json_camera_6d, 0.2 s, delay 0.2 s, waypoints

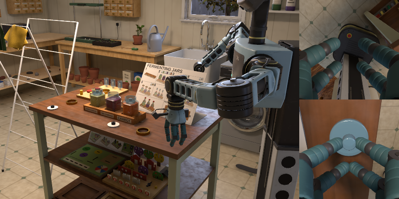R 294 18 1853, -1 94 34, 56 -28 78, 12, tips 19 -14 130, 19 14 130, -19 6 128, -19 -6 128. L 96 155 1128, 0 94 34, -26 -33 91, 22, tips 18 19 131, 19 -19 131, -19 -18 131, -19 19 131. Base. Camera 678, 1 -94 -34
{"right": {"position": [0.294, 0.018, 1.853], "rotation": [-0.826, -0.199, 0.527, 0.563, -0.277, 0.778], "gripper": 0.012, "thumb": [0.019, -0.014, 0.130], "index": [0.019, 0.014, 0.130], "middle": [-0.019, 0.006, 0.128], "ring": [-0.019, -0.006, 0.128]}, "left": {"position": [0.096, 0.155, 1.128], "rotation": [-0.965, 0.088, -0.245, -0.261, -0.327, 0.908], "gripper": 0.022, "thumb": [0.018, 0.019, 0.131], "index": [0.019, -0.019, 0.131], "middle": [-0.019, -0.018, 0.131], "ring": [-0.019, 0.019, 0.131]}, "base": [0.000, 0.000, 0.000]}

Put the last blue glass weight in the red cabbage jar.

{"right": {"position": [0.293, -0.063, 1.823], "rotation": [-0.825, -0.194, 0.531, 0.565, -0.276, 0.777], "gripper": 0.000, "thumb": [0.019, -0.007, 0.128], "index": [0.019, 0.005, 0.127], "middle": [-0.019, 0.005, 0.127], "ring": [-0.019, -0.005, 0.127]}, "left": {"position": [0.096, 0.155, 1.128], "rotation": [-0.964, 0.086, -0.251, -0.266, -0.328, 0.906], "gripper": 0.023, "thumb": [0.018, 0.019, 0.131], "index": [0.019, -0.020, 0.131], "middle": [-0.019, -0.019, 0.131], "ring": [-0.019, 0.019, 0.131]}, "base": [0.001, 0.000, -0.001]}
